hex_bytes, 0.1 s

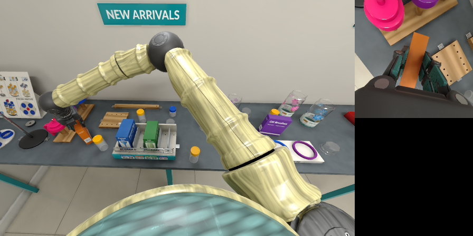R -541 557 472, -26 92 30, 76 1 65, 34. Base. Camera 682, 0 73 68, 100 0 0

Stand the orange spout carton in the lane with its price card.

84680F7307D980285BB5A800800800
